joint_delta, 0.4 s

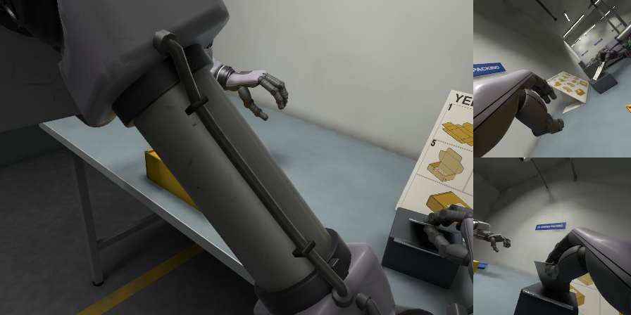R joints 11 39 61 146 -71 -88, 516 -342 933, 43 82 -39, 47 16 87, 0, tips 15 41 123, 21 52 124, 5 52 125, -12 57 121, -30 57 109. L joints 29 11 79 85 -73 -69, 620 121 972, 28 -64 -72, -27 66 -70, 42, tips 15 -18 124, 23 -76 125, 5 -76 125, -13 -76 122, -34 -76 110. Torso joints 491. Base. Camera -76 -489 1317, 61 64 -47, 74 -67 4

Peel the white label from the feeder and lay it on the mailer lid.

R452563636554589550500t501506498i500495498m500497499r500500500l500498500 L501501500500500500499t500500500i500500500m500500500r500500500l500500500 B500500500
